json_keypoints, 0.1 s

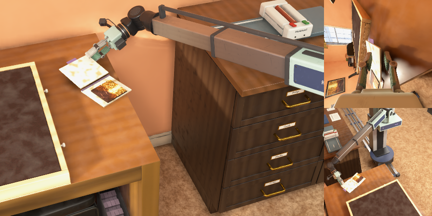R 664 -815 39, 88 23 -42, -33 -34 -88, 32. Base. Camera 958 668 1087, -27 -71 -65, -94 34 2
{"arm": {"points": [558.6, -842.5, 89.9, 672.6, -806.4, 62.3, 655.3, -824.0, 16.5]}, "base": [0.0, 0.0, 0.000]}

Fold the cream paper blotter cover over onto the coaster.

{"arm": {"points": [570.8, -835.8, 93.5, 684.7, -799.2, 65.8, 668.3, -819.5, 20.7]}, "base": [-0.1, 0.0, 0.000]}
